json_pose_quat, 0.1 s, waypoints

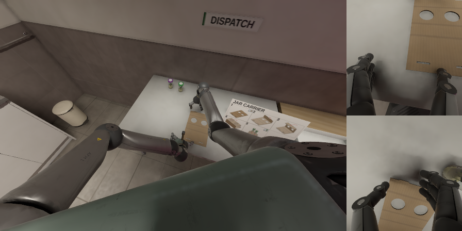R 648 -371 48, 8 0 -100, -21 -98 -2, 67, tips 0 -43 145, 23 41 146, 0 41 146, -23 41 146. L 421 -167 21, 61 -27 -74, -49 -87 -9, 126, tips 0 83 141, 23 -74 147, 0 -74 147, -23 -75 146. Base. Head -16 56. Camera 122 -20 814, 54 -15 -83, -27 -96 0
{"right": {"position": [0.648, -0.371, 0.048], "rotation": [0.006, -0.994, 0.104, -0.039], "gripper": 0.067, "thumb": [0.000, -0.043, 0.145], "index": [0.023, 0.041, 0.146], "middle": [0.000, 0.041, 0.146], "ring": [-0.023, 0.041, 0.146]}, "left": {"position": [0.421, -0.167, 0.021], "rotation": [0.051, 0.898, -0.253, 0.355], "gripper": 0.126, "thumb": [0.000, 0.083, 0.141], "index": [0.023, -0.074, 0.147], "middle": [0.000, -0.074, 0.147], "ring": [-0.023, -0.075, 0.146]}, "base": [0.000, 0.000, 0.000], "head": [-0.275, 0.973]}

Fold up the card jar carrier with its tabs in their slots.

{"right": {"position": [0.649, -0.371, 0.048], "rotation": [0.006, -0.994, 0.103, -0.039], "gripper": 0.066}, "left": {"position": [0.420, -0.162, 0.010], "rotation": [0.010, 0.892, -0.272, 0.362], "gripper": 0.123, "thumb": [0.000, 0.067, 0.148], "ring": [-0.023, -0.074, 0.147]}, "base": [0.000, 0.000, 0.001]}
